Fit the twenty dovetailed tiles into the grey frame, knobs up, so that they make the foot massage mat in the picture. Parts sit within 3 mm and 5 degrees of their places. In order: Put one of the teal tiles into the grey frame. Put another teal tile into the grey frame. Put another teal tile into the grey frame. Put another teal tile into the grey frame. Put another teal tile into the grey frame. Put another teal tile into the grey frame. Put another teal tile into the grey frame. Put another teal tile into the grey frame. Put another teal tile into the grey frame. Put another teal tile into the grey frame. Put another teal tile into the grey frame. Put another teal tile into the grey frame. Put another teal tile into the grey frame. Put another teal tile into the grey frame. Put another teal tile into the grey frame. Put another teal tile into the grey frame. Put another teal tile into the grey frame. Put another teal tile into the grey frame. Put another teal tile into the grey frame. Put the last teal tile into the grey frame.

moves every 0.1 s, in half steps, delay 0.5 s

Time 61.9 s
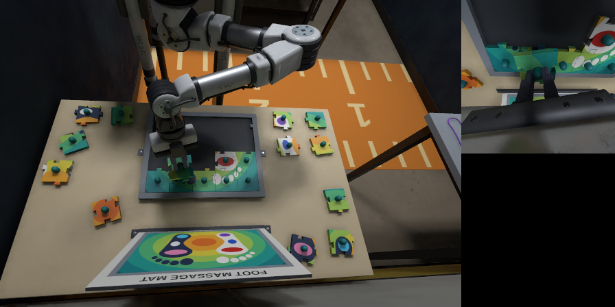C563 R487660318509596472595500531017e559600388

R554512518
R526508507
hold
R500500500
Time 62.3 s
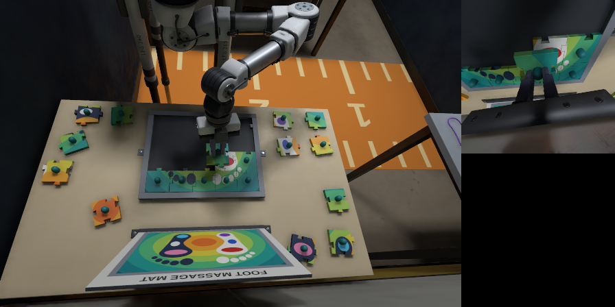C563 R512660329506596471598500520017e562608422

hold
hold
B495501500
B484505500
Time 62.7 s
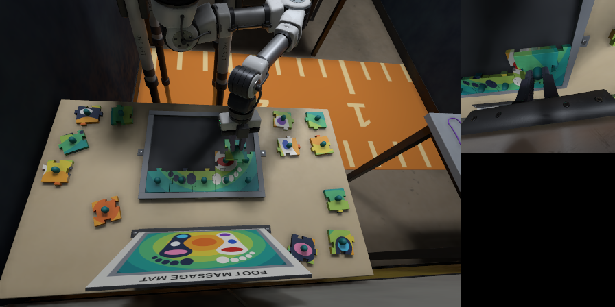C563 R522662332506596472598500520017e561610429

B469510500
B455515501
B448518501
B448518500
B456515500
B469510500
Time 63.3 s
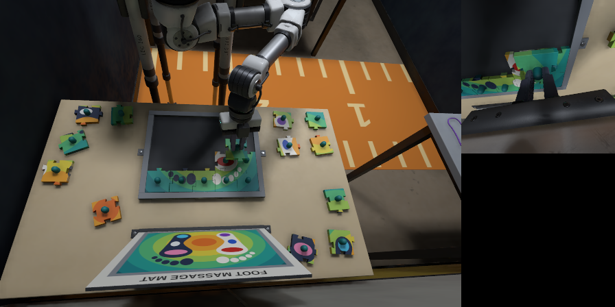C563 R523662338506596472598499520017e562610435

B486504500
hold
hold
hold
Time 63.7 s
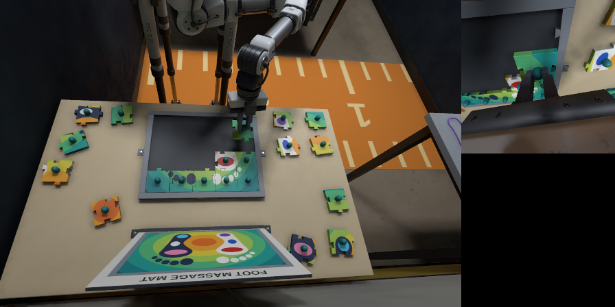C563 R529662357506596472598500520017e568610456

hold
hold
hold
R501514502
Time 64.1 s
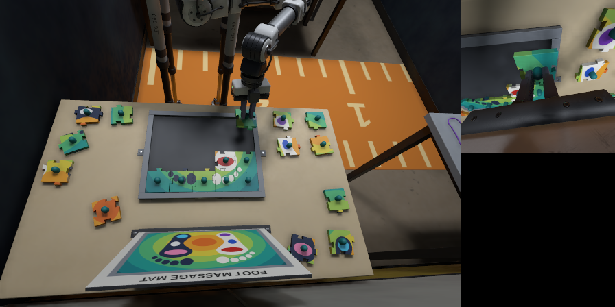C563 R530662362506596472598500520017e569610459

R500528504
R499536503
R500530500
R500516500
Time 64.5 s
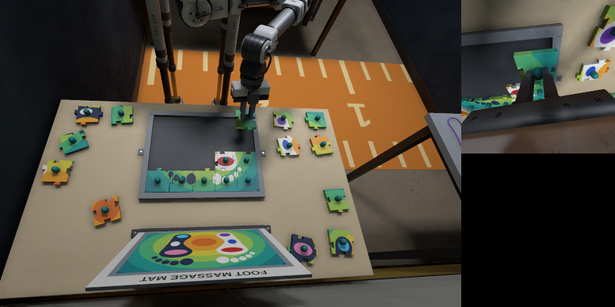C563 R530662362506596472598500520017e569610459

hold
R500500500
hold
hold
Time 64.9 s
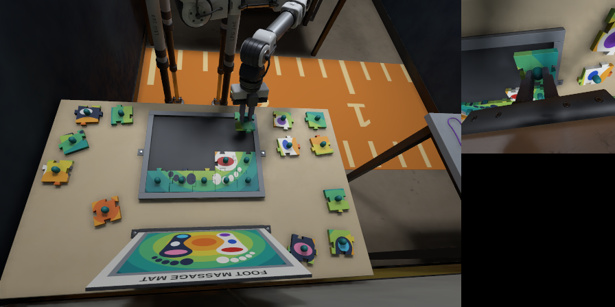C563 R530667363506596472598500520017e569613460

hold
hold
R501500497
hold
hold
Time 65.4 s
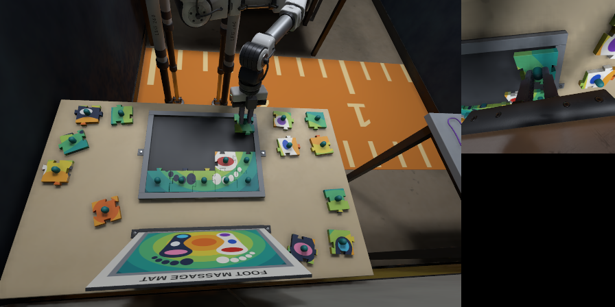C563 R530669363506596472598500520017e569613460

hold
R500502500500502500500
R498506501
R498514501
R498518501
hold
R500504500
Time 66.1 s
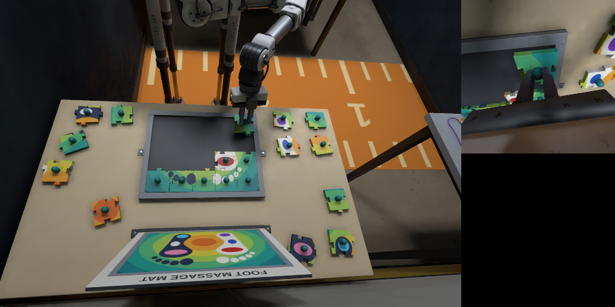C563 R530669362506596472598500519017e569613459

hold
hold
R500506500
R500512500500500500510
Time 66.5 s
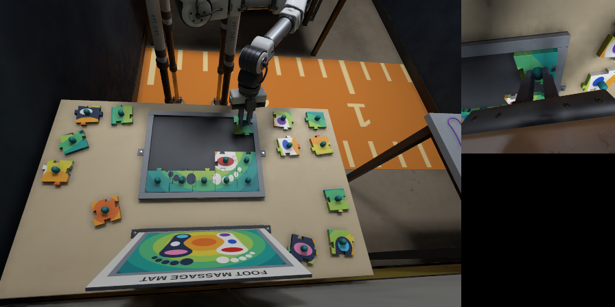C563 R530672362506596472598500519017e569615459

R500512500500500500509
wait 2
R502494499500500500510
R505474502504498500500
R519452506510492502500
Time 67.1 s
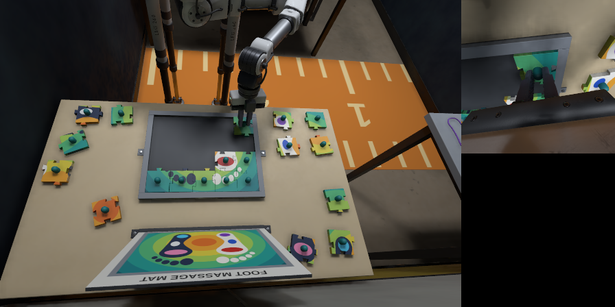C563 R530673362506596472598500519017e569615459

R558446513511474504500
R602454520512454505500
R632474525512442505500
R641490527510436506500e489490528
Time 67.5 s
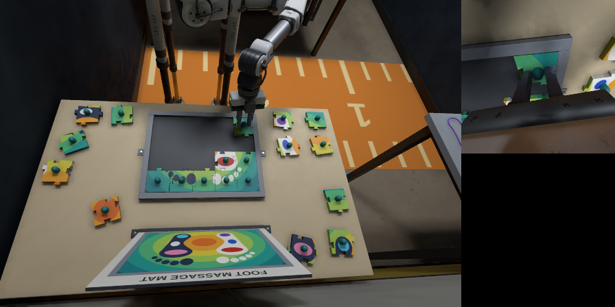C563 R530673362506596472598500519028e569614459

R645502530510434506500e493498521
R645502530509434509500e496500511
R644502528509434509500e501500497
R641502525509434509500e504500487
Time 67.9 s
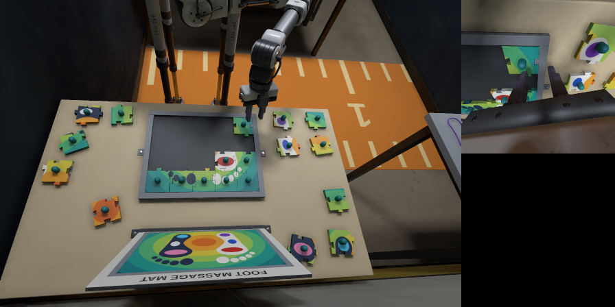C563 R544663365508598481592500540036e568607464

R628506523506440508500e506502481
R611510520505450509500e507506479
R579518514505464509500e508512476
R547522508505478509500e507514479
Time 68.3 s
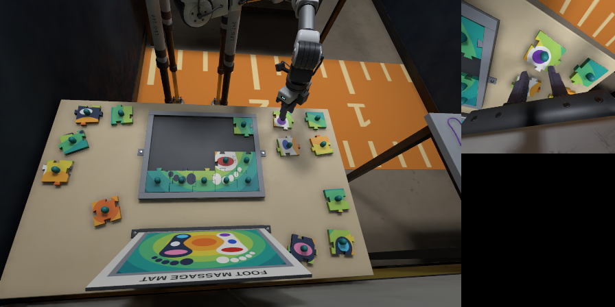C563 R574663371509599492564501577036e567607467

R521516503503490505500e504508487
R506506499501496502500e502502495
Re500500500
hold
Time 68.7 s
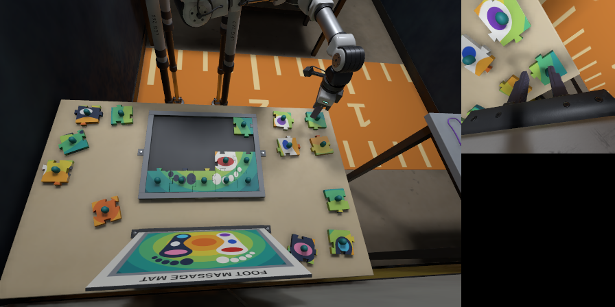C563 R598664375503600499530500595036e568609462

hold
R501524502
R501544502500500500491
R498546501
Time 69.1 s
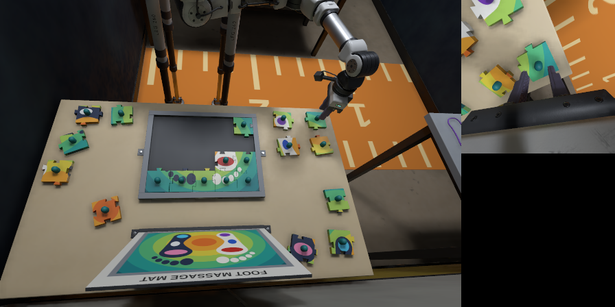C563 R602666376500600500523500597036e569610460

R500528500
R500514500
hold
hold
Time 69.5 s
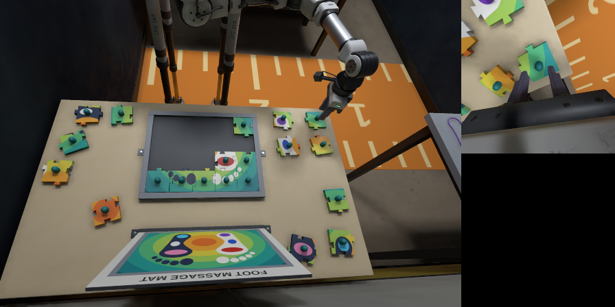C563 R602671376500600500523500597036e569612461

R500500500500500500473
hold
hold
hold
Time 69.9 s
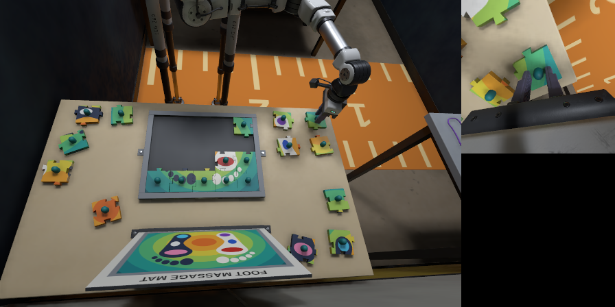C563 R602675376500600500523500597027e569614461

hold
hold
R497472499
R487446500500496500500
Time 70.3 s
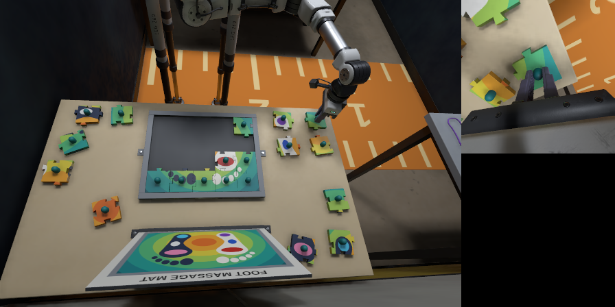C563 R602675376500600500523500597017e569614461

R453428495500484500500
R411434489500472500500
R377456483500462500500
R361480483500456500500
R352498483501454502500
R352500483501452502500
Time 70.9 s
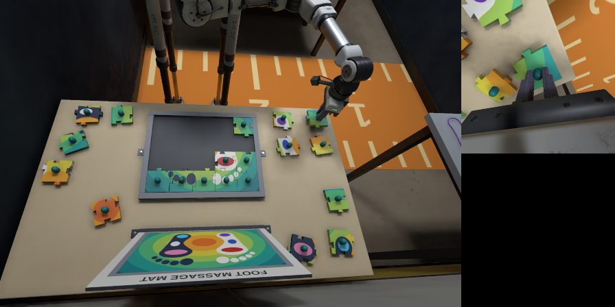C563 R600668376500600500521500598017e568609462

R351500481499452503500
R351500481499452503500
R351500481501454502500
R351500484501454502500
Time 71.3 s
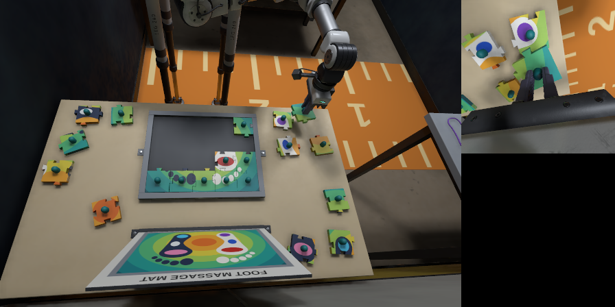C563 R576660373501600500494500600016e567603464

R350500482501454502500
R350500482499452503500
R351500481501452502500
R352500483501452502500e490490373
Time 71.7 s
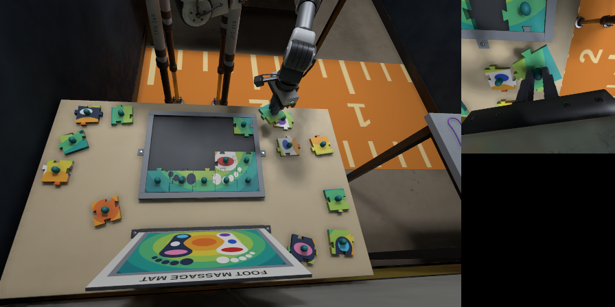C563 R543660369501600500458500591017e568598456

R351502481500454500500e482496359
R351502481499454503500e469508350
R351500481500454500500e451500341
R355504484501454502500e432492348
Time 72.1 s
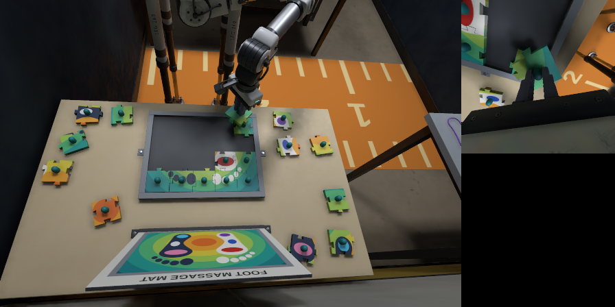C563 R517660366501600500434500575017e567590438

R371518484500458500500e425490365
R395532488498466501500e436526387
R431540492499478503500e459544422
R464538496501488502500e477536455
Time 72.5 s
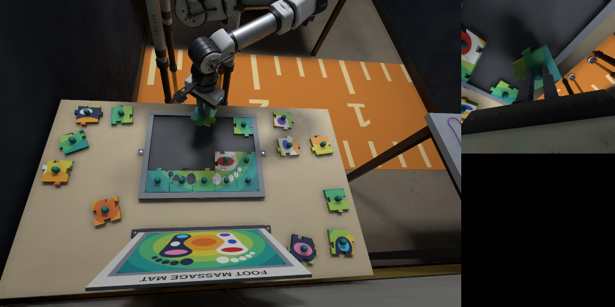C563 R487660363500600500413500550017e561590407

R488524499e492514484
R497510499
hold
hold
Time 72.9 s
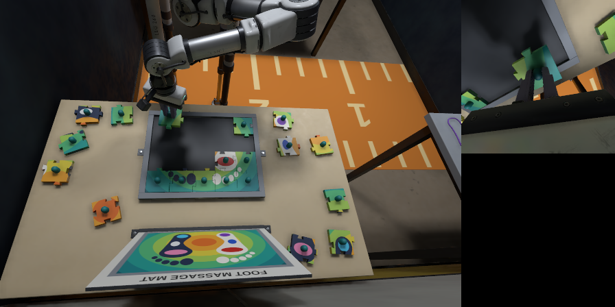C563 R462666360500600500403500524017e548593384

hold
R500502500498500501500
R502506499497500499500
R502514499497500499500
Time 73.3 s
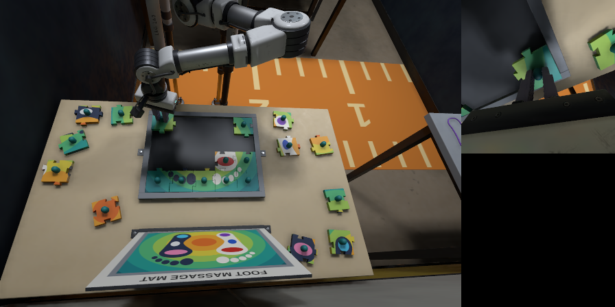C563 R460669360500600500402500522017e547595382

R500518500
hold
hold
R500500500
hold
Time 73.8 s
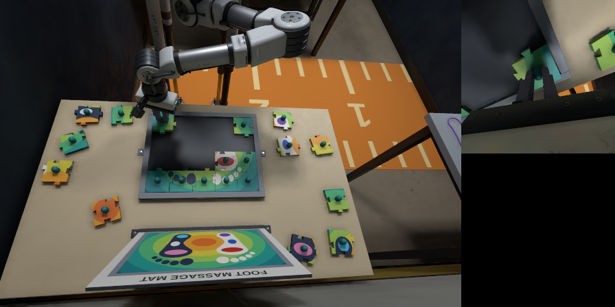C563 R460670360500600499402501522017e547595382

hold
R500506500
R498512501500500500510
R498510501
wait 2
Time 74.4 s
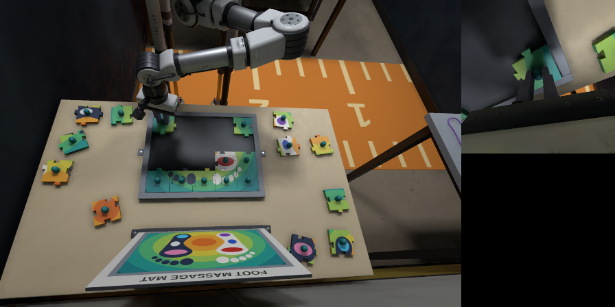C563 R460672360500600499402501522017e547596381

R500498500500500500510
R498480501500502500500
R492460502500508500500
R474452506500526500500
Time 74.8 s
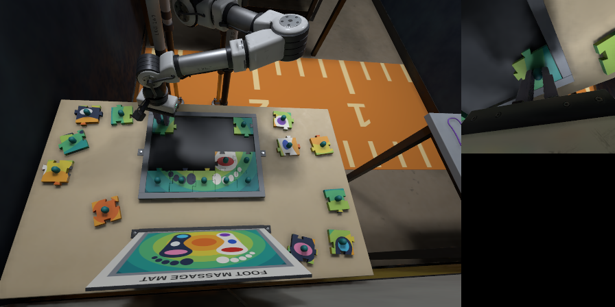C563 R460674360500600499402500522025e547596381

R453456508500546500500
R428470514502568499500
R412482516503582501500
R404494519501590502500
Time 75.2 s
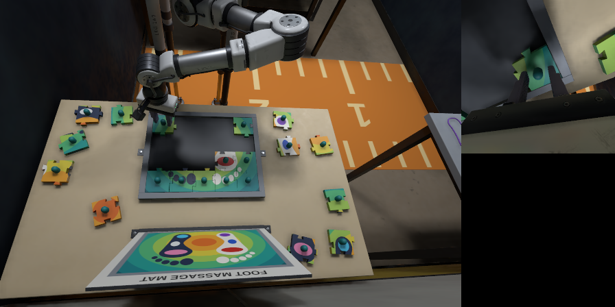C563 R460671360500600499403501523036e546595381

R403500517500592500500
R412506517500586500500
R424510514500574500500
R445516510501552502500
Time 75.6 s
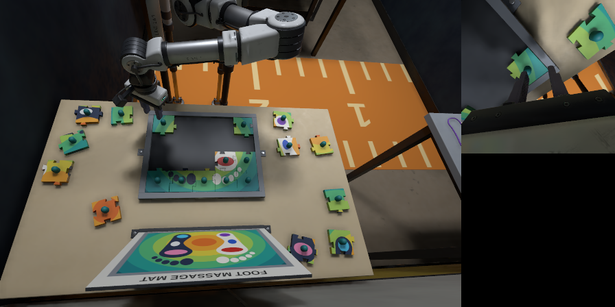C563 R449663362500600499417501556036e536593372

R465518506500534500500
R484512504500516500500
hold
hold
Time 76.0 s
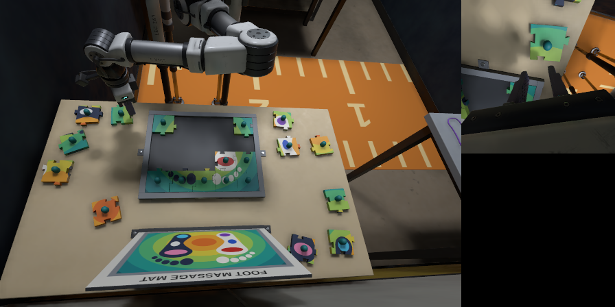C563 R430664366500600500465500594036e519597360

R500500500
hold
R500512500
R500534500
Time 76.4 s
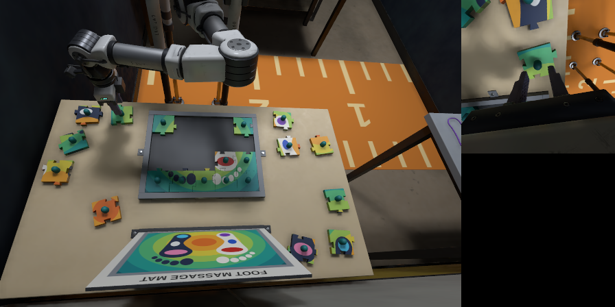C563 R424666367501600500486500599036e514599357

R499546498500500500491
R499538498
R500520500
R500508500
R500502500
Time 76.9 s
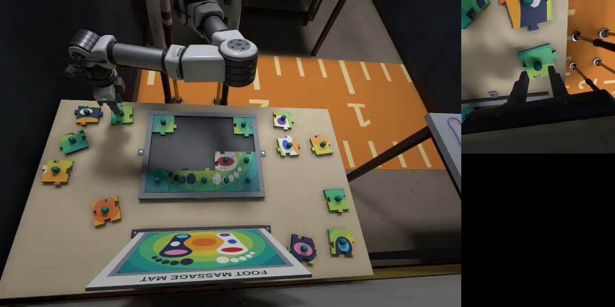C563 R424668367500600500486500599036e514600357

hold
R500500500500500500473
hold
hold
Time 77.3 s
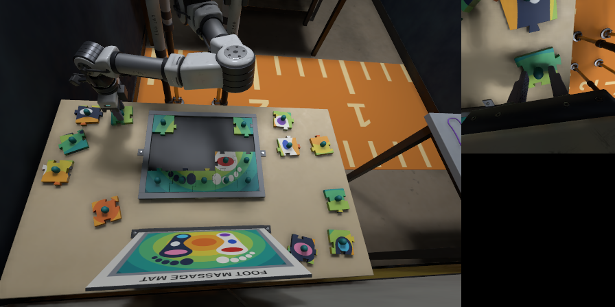C563 R424674367500600500486500599029e513602356

hold
hold
hold
R503476501
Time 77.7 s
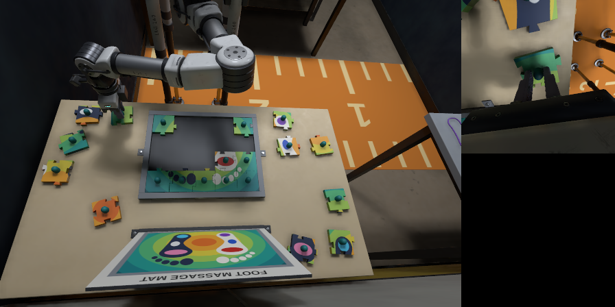C563 R424675367500600500486500599017e513603356

R509450500500494500500
R533434495500474500500
R559436488500452500500e566470538
R591456481500428500500
R612476477500410500500
R625492477502400499500
